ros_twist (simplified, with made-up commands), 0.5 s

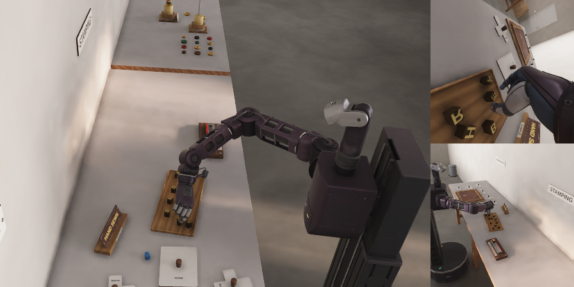R 528 -64 825, 32 13 -94, -34 94 1, 20, tips 13 16 104, 13 62 105, 5 36 62, -8 34 56, -18 33 50. Base. Camera 427 1104 1983, 1 -81 -58, -99 -7 9

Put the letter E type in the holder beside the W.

twist: {linear: {x: -0.002, y: -0.001, z: -0.028}, angular: {x: 0.01, y: 0.00, z: -0.09}}
gripper: {position: 0.015}
thumb: {thumb_x: 0.000, thumb_y: 0.007, thumb_z: 0.000}
index: {index_x: 0.000, index_y: -0.011, index_z: 0.000}
middle: {middle_x: 0.000, middle_y: 0.000, middle_z: 0.000}
ring: {ring_x: 0.000, ring_y: 0.000, ring_z: 0.000}
little: {little_x: 0.000, little_y: 0.000, little_z: 0.000}
cmd_vel: {linear: {x: 0.000, y: 0.000}, angular: {z: 0.000}}
